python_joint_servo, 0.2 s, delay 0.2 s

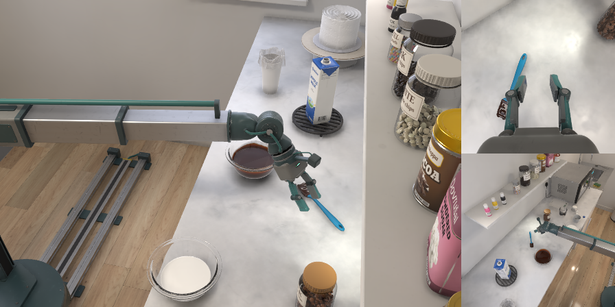R joints -8 92 235 247 -20 -62 41, 1106 75 96, 54 -23 -81, -46 -88 -6, 44. Torso joints 660. Camera 1086 -804 986, -16 74 -65, 98 22 0
arm.servo_j([-0.136, 1.613, 0.235, 0.247, -0.353, -1.080, 0.718])
arm.gripper.move(0.044)
torso.move(0.660)

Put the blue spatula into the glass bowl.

arm.servo_j([-0.187, 1.598, 0.269, 0.281, -0.301, -1.296, 0.999])
